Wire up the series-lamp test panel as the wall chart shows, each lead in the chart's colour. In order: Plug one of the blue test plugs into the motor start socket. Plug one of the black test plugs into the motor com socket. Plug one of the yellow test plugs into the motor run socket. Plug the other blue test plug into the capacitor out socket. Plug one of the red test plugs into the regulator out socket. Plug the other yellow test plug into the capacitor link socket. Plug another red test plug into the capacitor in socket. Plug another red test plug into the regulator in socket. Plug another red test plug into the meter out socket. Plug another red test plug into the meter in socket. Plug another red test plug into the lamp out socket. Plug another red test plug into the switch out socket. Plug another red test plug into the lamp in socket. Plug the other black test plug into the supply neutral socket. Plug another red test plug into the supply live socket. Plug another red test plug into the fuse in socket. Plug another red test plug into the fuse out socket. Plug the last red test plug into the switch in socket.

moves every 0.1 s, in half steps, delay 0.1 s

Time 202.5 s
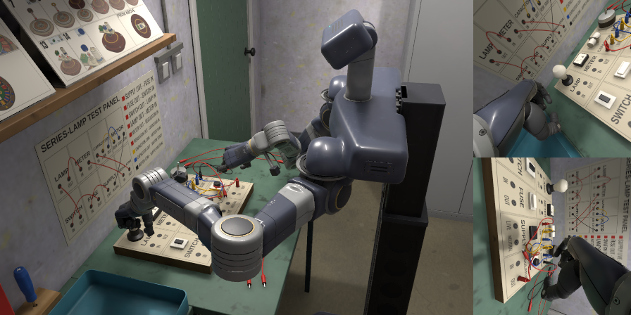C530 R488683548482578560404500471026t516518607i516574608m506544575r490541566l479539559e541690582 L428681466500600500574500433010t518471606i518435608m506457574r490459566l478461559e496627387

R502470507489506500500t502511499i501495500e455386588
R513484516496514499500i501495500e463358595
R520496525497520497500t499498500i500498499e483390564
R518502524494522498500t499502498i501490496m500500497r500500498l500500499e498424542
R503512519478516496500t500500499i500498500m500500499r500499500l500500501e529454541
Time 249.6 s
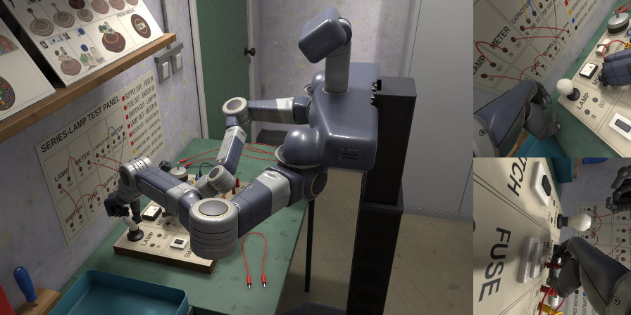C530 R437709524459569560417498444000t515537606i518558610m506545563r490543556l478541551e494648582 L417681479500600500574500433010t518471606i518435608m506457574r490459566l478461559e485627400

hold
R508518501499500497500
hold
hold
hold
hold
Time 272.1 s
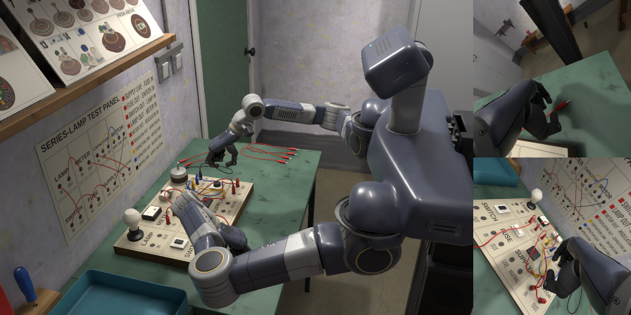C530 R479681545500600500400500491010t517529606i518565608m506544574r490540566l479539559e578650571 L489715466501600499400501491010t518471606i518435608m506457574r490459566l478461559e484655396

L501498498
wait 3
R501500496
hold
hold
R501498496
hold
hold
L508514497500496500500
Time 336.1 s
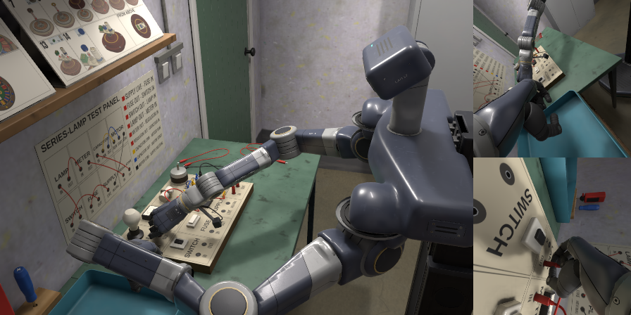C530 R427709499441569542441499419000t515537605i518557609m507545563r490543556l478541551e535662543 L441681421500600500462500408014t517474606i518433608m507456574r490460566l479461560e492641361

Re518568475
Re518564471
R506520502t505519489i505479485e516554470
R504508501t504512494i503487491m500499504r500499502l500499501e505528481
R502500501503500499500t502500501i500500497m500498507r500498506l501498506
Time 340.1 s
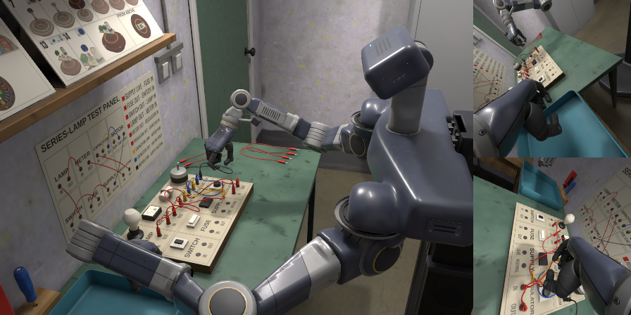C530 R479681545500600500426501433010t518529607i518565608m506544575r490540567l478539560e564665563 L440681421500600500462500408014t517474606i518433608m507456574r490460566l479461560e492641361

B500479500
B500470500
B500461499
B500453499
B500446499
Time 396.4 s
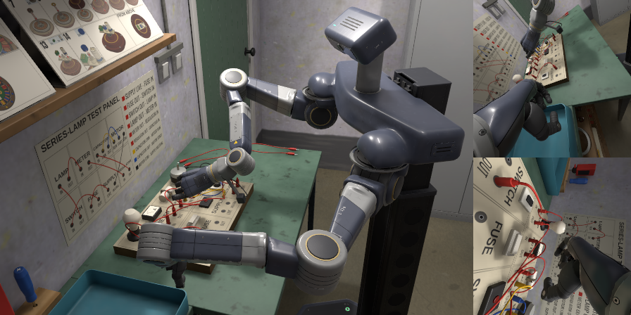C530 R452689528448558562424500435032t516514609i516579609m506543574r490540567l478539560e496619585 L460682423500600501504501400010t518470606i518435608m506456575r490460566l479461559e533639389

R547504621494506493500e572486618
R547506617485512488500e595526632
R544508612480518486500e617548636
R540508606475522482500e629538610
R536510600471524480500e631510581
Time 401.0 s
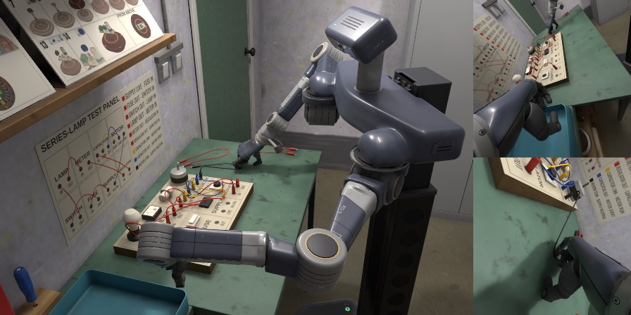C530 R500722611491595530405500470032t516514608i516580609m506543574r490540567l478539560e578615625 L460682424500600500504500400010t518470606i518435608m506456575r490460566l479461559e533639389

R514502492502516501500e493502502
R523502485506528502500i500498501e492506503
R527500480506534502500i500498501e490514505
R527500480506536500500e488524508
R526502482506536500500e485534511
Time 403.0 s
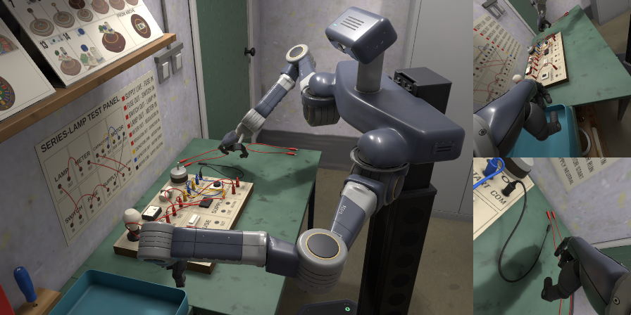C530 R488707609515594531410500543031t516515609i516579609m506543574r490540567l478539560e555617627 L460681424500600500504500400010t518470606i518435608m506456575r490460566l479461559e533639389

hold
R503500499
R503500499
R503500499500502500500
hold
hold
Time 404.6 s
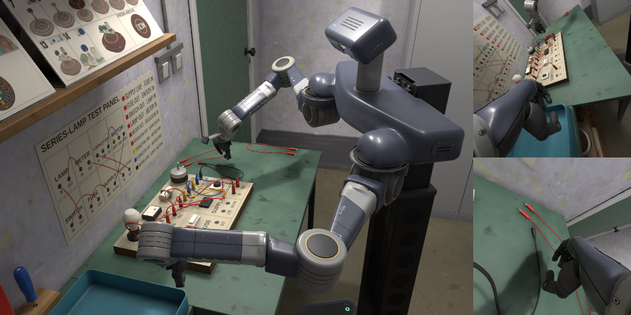C530 R475708612516598508456500590010t517529606i518564607m506543574r490540566l479539559e539628625 L460681424500600500504500400010t518470606i518435608m506456575r490460566l479461559e533639389

R463504511496548509500t500501500i500501500m500501500r500500501l500500501e453528484
R463504511498548510500i499505502r500500501l500500501e453526482
R463506511499548513500m500500502
R464506510499546513500
R466508510500546511500
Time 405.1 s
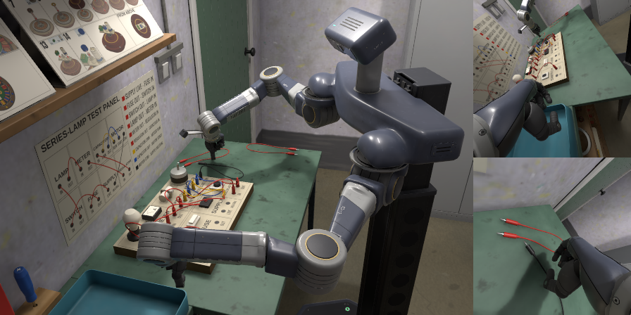C530 R464710614508600500500500600009t517530606i518564607m506543574r490540566l479539560e527636621 L460682424500600500504500400010t518470606i518435608m506456575r490460566l479461559e533639389

R468510509502544511500
R471514508503538510500e463520475
R473516509502528507500
R483518506502516505500
R490516503501506503500
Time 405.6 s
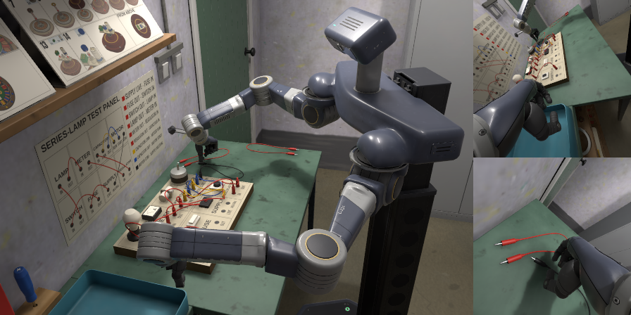C530 R456714617500600500530500595009t517530606i518564607m506543574r490540566l479539560e519642615 L460682424500600500504500400010t518470606i518435608m506456575r490460566l479461559e533639389

R497510501
hold
hold
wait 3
R502496501
hold
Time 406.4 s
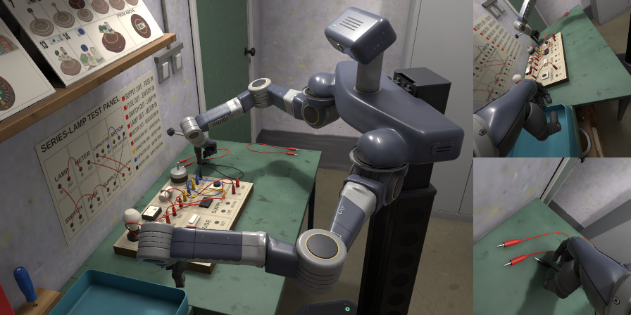C530 R455716617500600500531500595009t517530606i518564607m506543574r490540566l479539560e518642615 L460682424500600500504500400010t518470606i518435608m506456575r490460566l479461559e533639389

hold
hold
R502512505
R503524508
R502528505500498500500
R501526503
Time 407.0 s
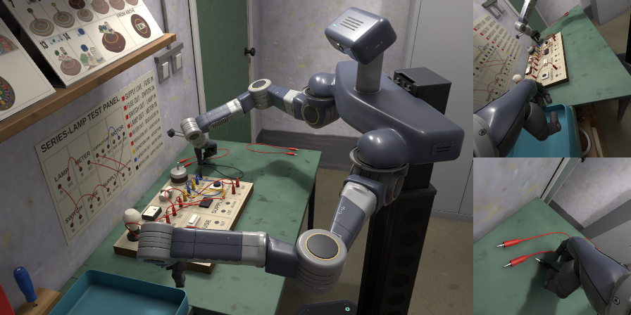C530 R455719618500600500531500595009t517530606i518564607m506543574r490540566l479539560e518645614 L460682424500600500504500400010t518470606i518435608m506456575r490460566l479461559e533639389

R502520501
R503512499
hold
R503502499
Rt500499500
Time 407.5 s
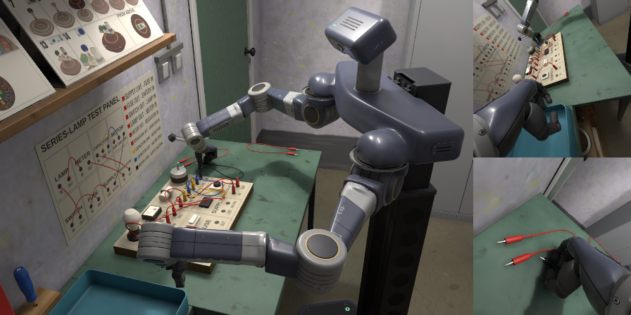C530 R455723618500600500530500595009t517530606i518564607m506543574r490540566l479539560e518647614 L460682424500600500504500400010t518470606i518435608m506456575r490460566l479461559e533639389

Ri500501501
Rt500504500i500497501
Ri500496501
hold
Rt500502500i500496500
Rt500502500i501496500
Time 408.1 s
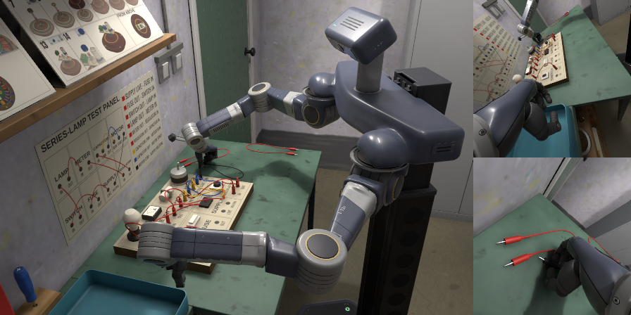C530 R455723619500600500530499595004t518533606i518561607m506543574r490540566l479539560e518647614 L460682424500600500504500400010t518470606i518435608m506456575r490460566l479461559e533639389

Ri501496500
Ri500501500
Rt500503498i500496498m500500499r500500499l500500499
Rt501509495i501491495m500500497r500500497l500500497
Rt502513493i503487493l501500497
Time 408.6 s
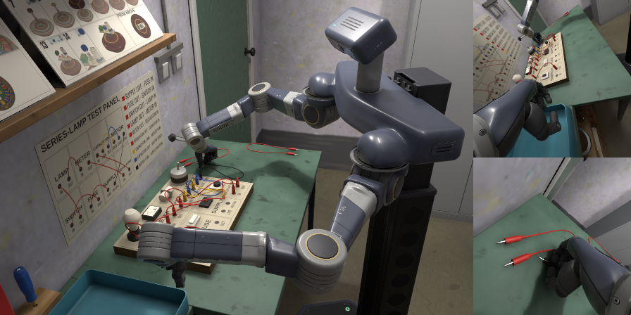C530 R455723618500600500530500595000t517535605i518559606m506543573r490540565l479539559e518647614 L460682424500600500504500400010t518470606i518435608m506456575r490460566l479461559e533639389

Rm500500497r500500497
Rt502513494i500487494m500500497r500500497l501501498
Ri495490496m500500497l500500498
R503498499i496489494m500500497r500500497l500500498
R503496499t503513493i499487493m500500497r500500497l500500498
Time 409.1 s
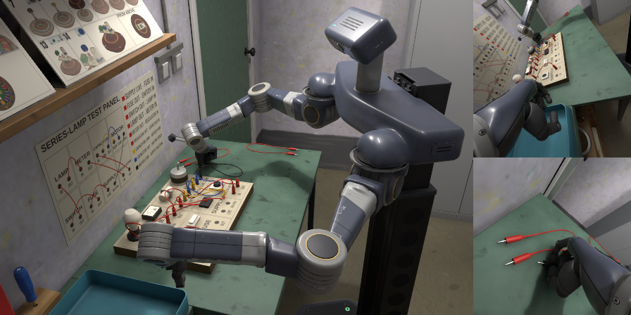C530 R455723618500600500530500595000t516537605i523557607m506543568r490540561l479540555e518647614 L460682424500600500504500400010t518470606i518435608m506456575r490460566l479461559e533639389

R502492501e496490499
R502488501m500500497r500501498l500501498
R503490499
hold
Ri501487491m500501499r499501499l500501499
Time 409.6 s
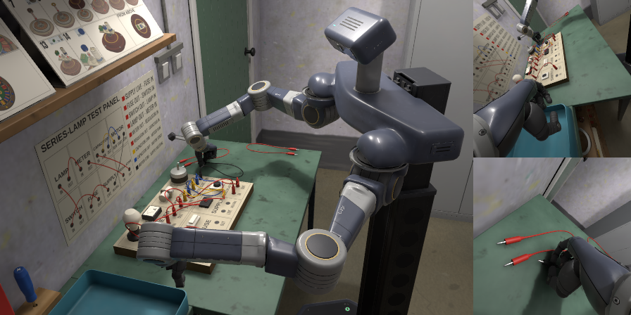C530 R455721618500600500530500595000t516537605i520557608m506543564r491541558l479540552e518645614 L460682424500600500504500400010t518470606i518435608m506456575r490460566l479461559e533639389

hold
R502496501
R503480499m500501499r500501499
R504460495
R508430486
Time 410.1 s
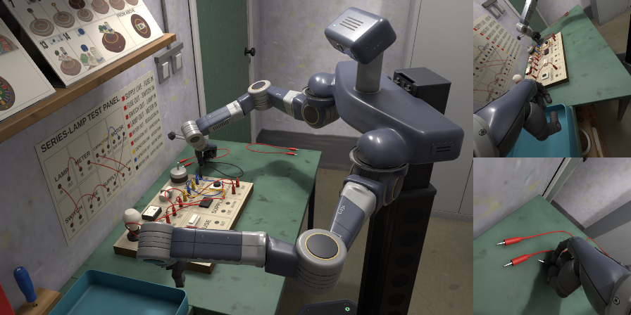C530 R455718618500600500530500595000t516537605i520557607m506545563r490542556l478541551e518643615 L460682424500600500504500400010t518470606i518435608m506456575r490460566l479461559e533639389

R510408474500496500500e504450506 Le497502503
R516406459498482493500e503442503 Le497502503
R520418448497468486500e504448501
R520440448497458481500e501460498
R517458451499454480500
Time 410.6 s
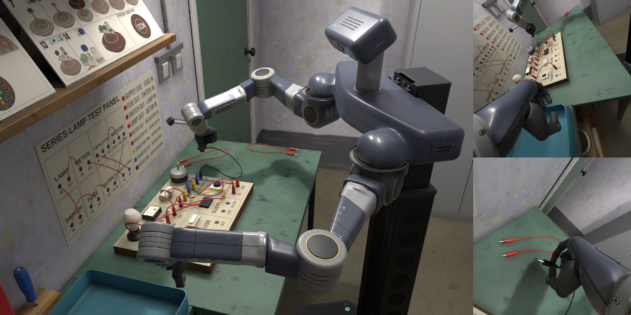C530 R459696608507600500513500599000t516537605i520557607m506545562r490542556l478541551e520629616 L460682424500600500504500400010t518470606i518435608m506456575r490460566l479461559e533639389

R516472453500452478500e493468491
R516478455502452479500e494462489
R517482455504452480500e492470488
R517484451505450481500e489488489
R517488451507450481500e487504490
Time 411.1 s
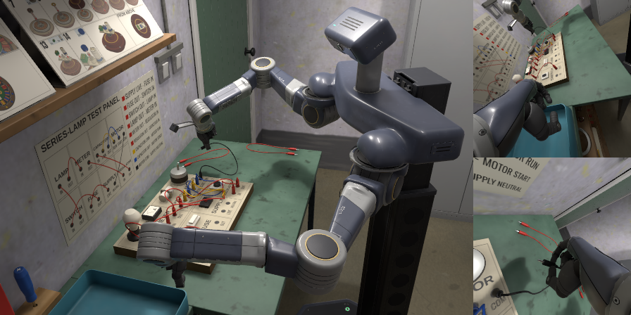C530 R464689596524597509468499595000t516537605i520557607m506545562r490542556l478541551e519622614 L460682424500600500504500400010t518470606i518435608m506456575r490460566l479461559e533639389

R518492449509452482500e482504486
R518494449511452483500
R519496447513452484500e476500480
R520500448513452484500e476504480
R520504448514452486500e475500477
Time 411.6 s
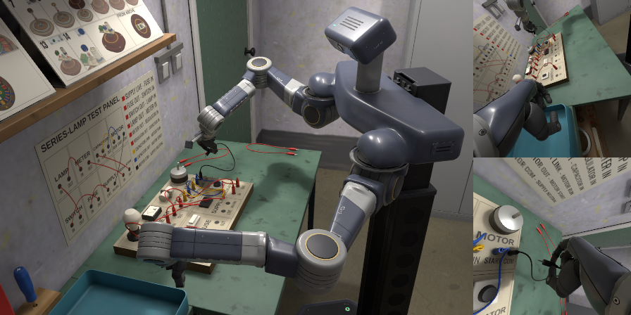C530 R468688582531590532428500570000t516537605i520557607m506545562r490542556l478541551e514622610 L460682424500600500504500400010t518470606i518435608m506456575r490460566l479461559e533639389

R520506448517452489500t502512493r500501499e472492472
R519508447517450489500e470490467
R518512449518450492500e470484462
R520514450517452494500e469480458
R519516452519452495500e468488455
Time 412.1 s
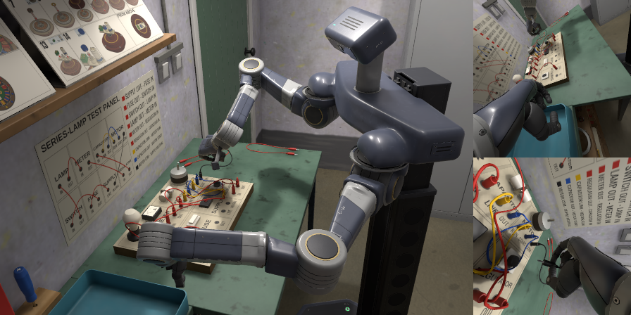C530 R472690569518579558404500529000t516537605i520557607m506545562r490543556l478541551e506618601 L460682424500600500504500400010t518470606i518435608m506456575r490460566l479461559e533639389

R519518452520452497500e466498455
R519522452520452499500e466506450
R519526452519452501500e466512450
R519532452516458502500e464522443
R519538452514464503500e465530437
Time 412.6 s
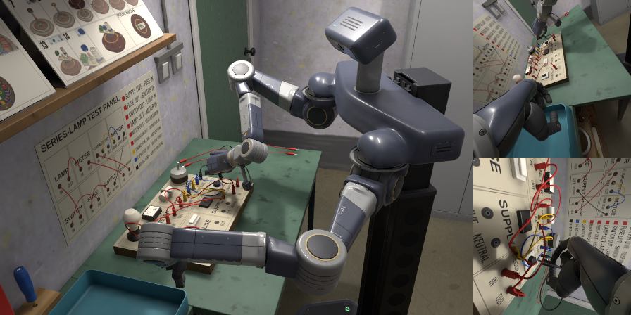C530 R476695556488566574401500484000t516537605i520557607m506545562r490543556l478541551e496621586 L460682424500600500504500400010t518470606i518435608m506456575r490460566l479461559e533639389

R517544457508476501500
R515544467504488500500t504514493i502486492
R510536480
R506526490
R503512497
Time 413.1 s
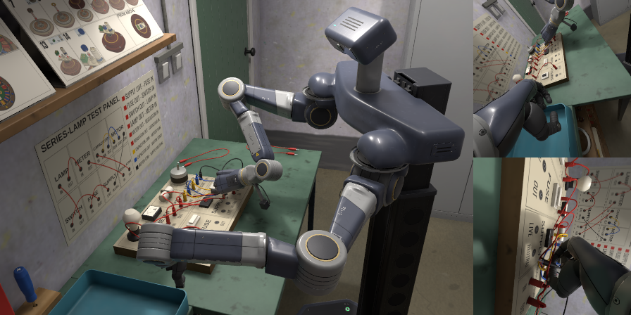C530 R479706547476561575405501469000t515537605i518557608m506545562r490543556l478541551e491630576 L460682423500600500504500400010t518470606i518435608m506456575r490460566l479461559e533639389

hold
hold
hold
R503498499
R501494496
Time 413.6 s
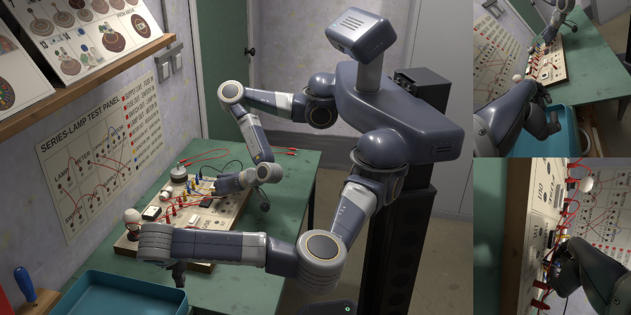C530 R479706546476561575405500469000t515537605i518557608m506545562r490543556l478541551e491630576 L460682424500600500504500400010t518470606i518435608m506456575r490460566l479461559e533639389

R497496490
R494498487
R497502492
R501504496
R505504498
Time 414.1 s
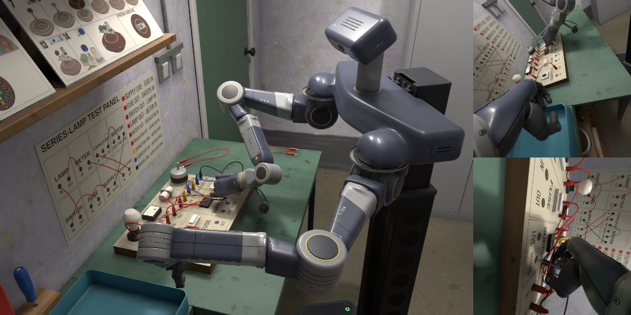C530 R478706544476561575405500469000t516537605i518557608m506545562r490543556l478541551e490631574 L460682423500600500504500400010t518470606i518435608m506456575r490460566l479461559e533639389

R509504495
R509508495
R506510496e498504489
R506510496
hold
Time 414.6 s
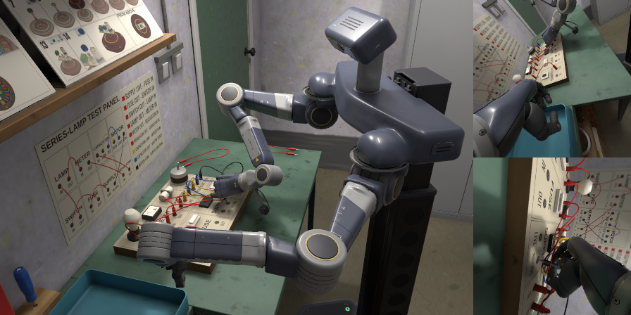C530 R478707544476561575405500470000t514537605i518557608m506545562r490543556l478541551e490631573 L460682424500600500504500400010t518470606i518435608m506456575r490460566l479461559e533640389

hold
R509506493
R513504490t505511494i503487493
R514504486496498499500t505510495i503488494
R515502484t505509496i502489494
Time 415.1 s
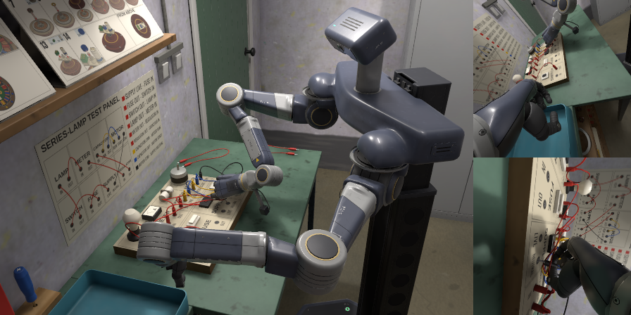C530 R479707543476562575405499470000t514537605i518557608m506545562r490543556l478541551e490632572 L460682424500600500504500400010t518470606i518435608m506456575r490460566l479461559e533640389

R513498488494500498500i500490494
R516500487493500495500t504509496i497491495
R513500488491500496500
R511502489488500497500t504509496
R507502494491500496500
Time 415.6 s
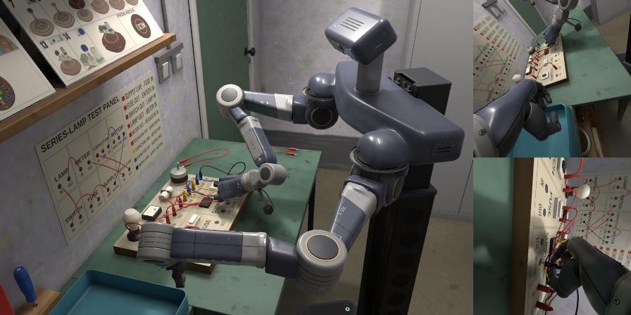C530 R481707539477567570405500470000t515536606i518557609m506545562r490543556l478541551e490633573 L460682423500600500504500400010t518470606i518435608m506456575r490460566l479461559e533640389

R505502498
hold
hold
R504502500t503510495i503489493m500500501
R506508500t504517490i504483488r500500501
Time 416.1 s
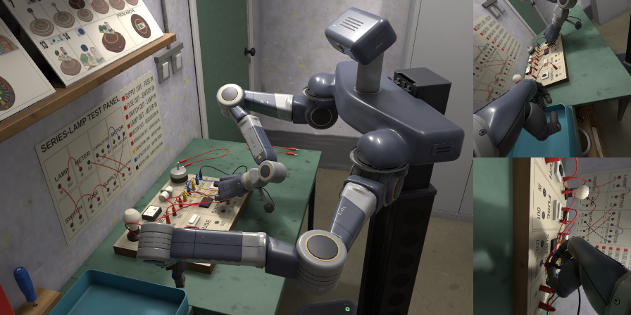C530 R482707538478570568405500470000t516536606i518557609m506545562r490543556l478541551e490633574 L460682423500600500504500400010t518470606i518435608m506456575r490460566l479461559e533640389

R507512498t504521486i504479484
R508514501
R506510502
R507510503m500500499r500500499
R508512501
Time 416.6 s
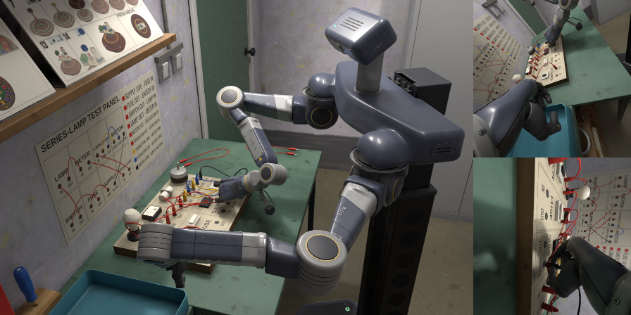C530 R482709538478569568405499470000t515537606i518558609m506545563r490543557l478541551e490635573 L460682423500600500504500400010t518470606i518435608m506456575r490460566l479461559e533640389

R508514501501500498500
R506516502
hold
R506514502
R504512501
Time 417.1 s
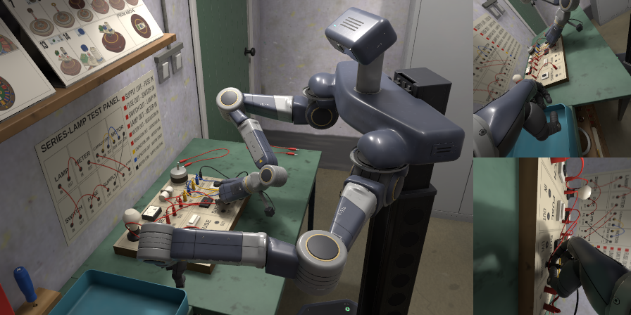C530 R482710538478569569405499470000t514537605i518558609m506545562r490543556l478541551e490636572 L460682423500600500504500400010t518470606i518435608m506456575r490460566l479461559e533640389

R504512501
hold
hold
hold
hold
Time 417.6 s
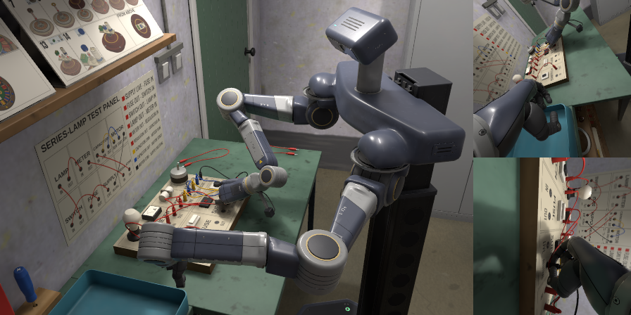C530 R482710538477569569405499470000t514537605i518558609m506545562r490543556l478541551e490636572 L460682424500600500504500400010t518470606i518435608m506456575r490460566l479461559e533640389

R504506501t506519488i505480485m500500501r499500500
R503500499501500498500t505510495i503489492m500499505r500499504l501499502
R501498498t504498501i500501497m500498508r500498508l501498505
Rt503492501i499506498m500500506r500499505l501497505
R503500499t502491501i498508499m500500506r500499503l500499506
R503496499t501492501i498506501m500500502r500500503
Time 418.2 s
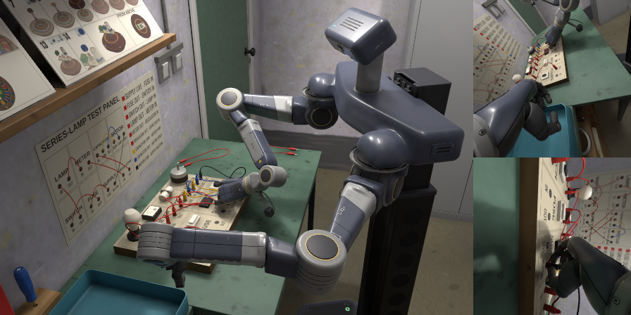C530 R482710538478569569405500470005t517532606i518562607m506544570r490541562l479539556e490636572 L460682424500600500504500400010t518470606i518435608m506456575r490460566l479461559e533640389

R507482492i499502500m500500503r500500502l500500502
R510462485r500500502l500500501
R501440496t500501500i500499500m500500502r500500502e503446499
R489428517498504499500t500502499e513394510
R475436548493514497500r500500501e532388551
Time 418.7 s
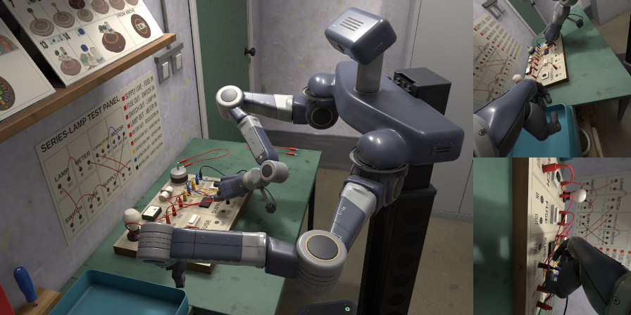C530 R482700536478569569405500470012t518527607i517565608m506544574r490541566l478539560e491624572 L460682423500600500504500400010t518470606i518435608m506456575r490460566l479461559e533639389

R465450574484522496500e553420596
R458468585480530496500e558472620
R458480586475536497500e562520621
R459490587473540498500e565542614
R459496589474540501500e567548597
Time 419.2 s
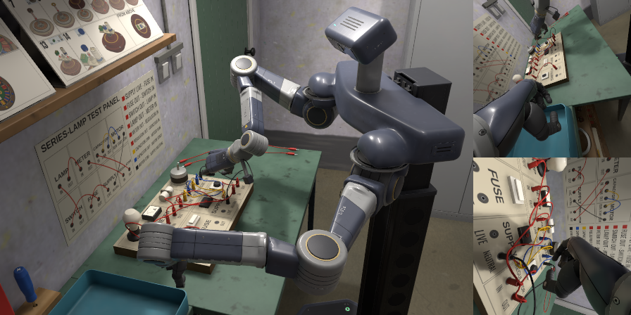C530 R472690556498581559400500496010t518529606i517565608m506543574r490541566l478539560e507618602 L460682424500600500504500400010t518470606i518435608m506456575r490460566l479461559e533639389

R457502593475540503500e569544583
R456506597474540505500e566546567
R454510600476538508500e561538552
R454514600475538509500e557528542
R455518598476540512500e546528531
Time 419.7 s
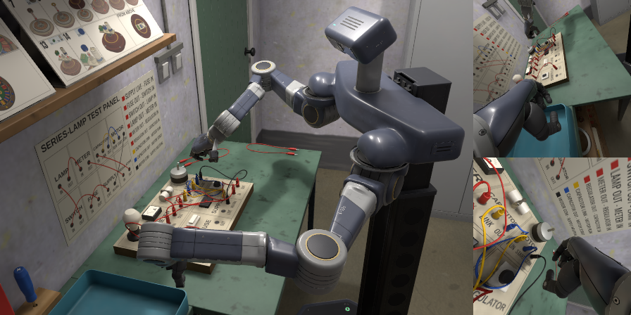C530 R460693581513593535406501533010t518529606i517565608m506543574r490541566l478539560e525628619 L460682424500600500504500400010t518470606i518435608m506456575r490460566l479461559e533640389

R456522597477540515500e536538523
R459528594478540517500e531542519
R461532588478540517500e520538510
R463538582480540518500
R465544574483536517500
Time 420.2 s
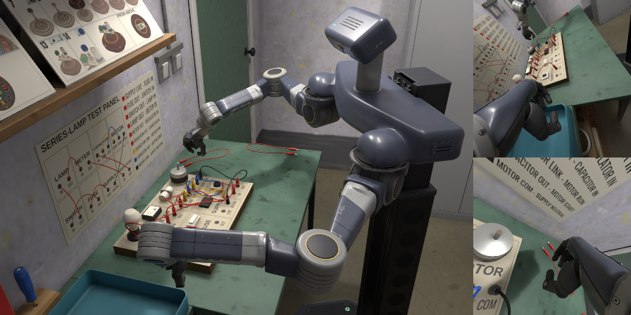C530 R448701606508599509425500566010t518529606i517565608m506543574r490541566l478539560e533639623 L460682424500600500504500400010t518470606i518435608m506456575r490460566l479461559e533640389

R472552560488526515500
R479554543494516510500
R489544523e494524493
R494530509e491510494
R499514502
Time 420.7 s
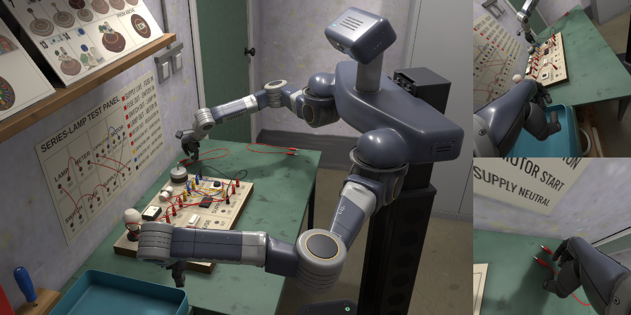C530 R442714618500600499438501578010t518529606i517565608m506543574r490541566l478539560e533648622 L460681424500600500504500400010t518470606i518435608m506456575r490460566l479461559e533639389

R503504499
hold
hold
R497512503500502500500
R493526506500504500500
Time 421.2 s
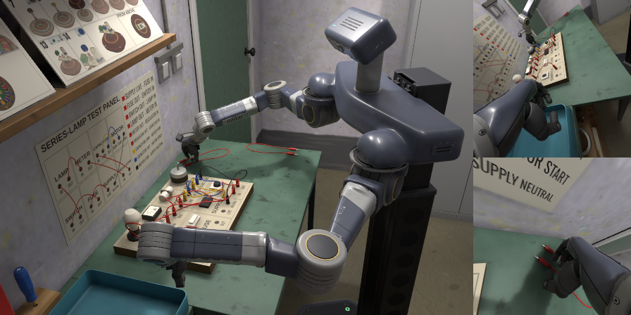C530 R442715618500600500438500578010t518529606i517565608m506543574r490541566l478539560e532649622 L460681424500600500504500400010t518470606i518435608m506456575r490460566l479461559e533640389

R497530503
R500526500
R502518501
R503512499
R503506499
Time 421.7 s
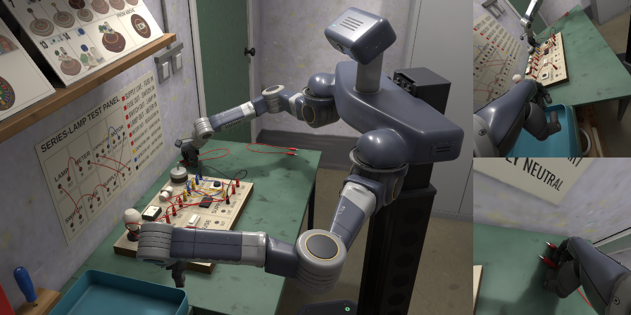C530 R440722619500600500439500579010t518529606i518565608m506543574r490541566l478539560e531652621 L460682424500600500504500400010t518470606i518435608m506456575r490460566l479461559e533640389

hold
hold
hold
hold
Rt500504500i501496501
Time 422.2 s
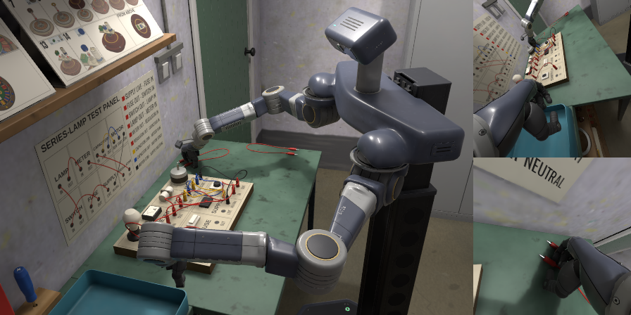C530 R440723619500600500439500579010t518529606i518565607m506543574r490541566l478539560e531653621 L460682424500600500504500400010t518470606i518435608m506456575r490460566l479461559e533640389

hold
Ri500496500
Rt500503500i500495500
hold
Rt499502500i500496501
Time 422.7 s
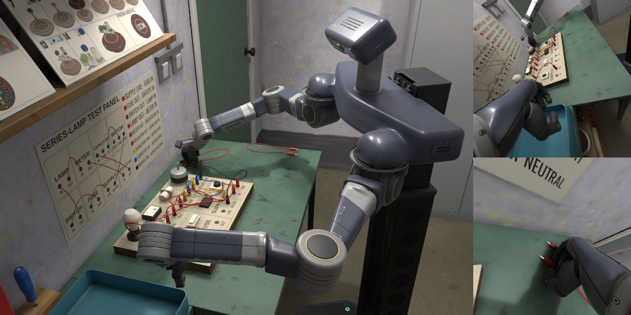C530 R440723619500600500439500579003t518534606i518559607m506543574r490541566l478539560e531653621 L460682424500600500504500400010t518470606i518435608m506456575r490460566l479461559e533640389

Rt500498500i500500501
Rt500504497i501495497m500500498r500500498l501500498
Rt501511494i502490494m500500497r500500497l501500497
Rt502514492i503487492m500500497r500500497
Rt501512494i502489494m500500497r500500497l501500497
